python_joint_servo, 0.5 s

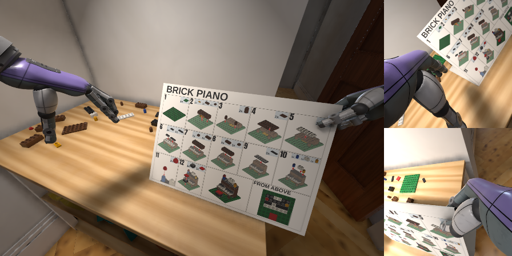R joints 99 76 -36 106 -71 79 -110, 498 -255 229, -14 82 -56, 86 -19 -48, 0, tips 15 37 124, 24 51 126, 7 50 125, -10 43 55. L joints 108 73 -37 118 102 -87 1, 453 252 224, 0 0 -100, -71 71 0, 96, tips 15 12 123, 21 -106 124, 4 -106 125, -12 -107 122. Torso joints 259. Base. Head 4 35. Camera 217 6 398, 82 6 -57, 7 -100 0
right.servo_j([1.729, 1.329, -0.632, 1.845, -1.243, 1.378, -1.913])
right.gripper.move(0.000)
right.move_thumb(0.015, 0.037, 0.124)
right.move_index(0.024, 0.051, 0.126)
right.move_middle(0.007, 0.050, 0.125)
right.move_ring(-0.010, 0.043, 0.055)
left.servo_j([1.891, 1.276, -0.651, 2.052, 1.785, -1.510, 0.012])
left.gripper.move(0.096)
left.move_thumb(0.015, 0.012, 0.123)
left.move_index(0.021, -0.106, 0.124)
left.move_middle(0.004, -0.106, 0.125)
left.move_ring(-0.012, -0.107, 0.122)
torso.move(0.259)
base.move(0.000, 0.000, 0.000)
head.move(0.073, 0.611)

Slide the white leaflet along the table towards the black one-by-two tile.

right.servo_j([1.730, 1.331, -0.630, 1.837, -1.240, 1.385, -1.921])
right.move_thumb(0.016, 0.037, 0.124)
right.move_middle(0.007, 0.051, 0.125)
